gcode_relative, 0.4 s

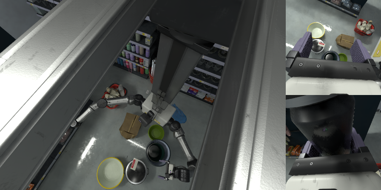R 675 -728 1263, 29 -95 -10, -96 -29 0, 70. L 425 294 1452, 41 -73 -55, -88 -47 -3, 94. Base. Camera 378 86 2518, -30 -23 -92, -61 79 0

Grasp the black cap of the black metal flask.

T1 G91 G1 X0.2 Y-0.5 Z-41.4 A0.0 B0.0 C0.0 S60.4
T2 G91 G1 X0.4 Y0.2 Z-41.2
